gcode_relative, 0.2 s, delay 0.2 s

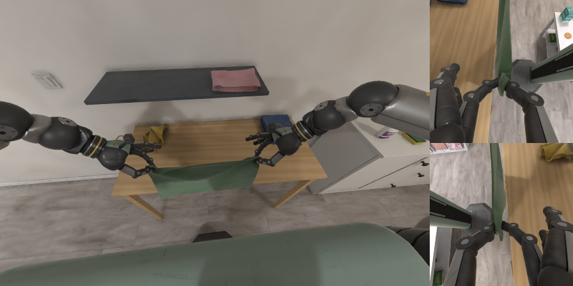R 383 -190 331, 1 61 -79, 100 -2 0, 0, tips 0 -11 145, 23 78 145, 0 3 147, -23 77 145. L 384 187 331, -2 -61 -79, -100 2 0, 0, tips 0 7 145, 23 -78 145, 0 -7 148, -23 -85 143. Base. Head -6 52. Camera 128 -8 765, 61 -6 -79, -10 -99 0

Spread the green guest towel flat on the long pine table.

T2 G91 G1 X0.0 Y0.0 Z0.3
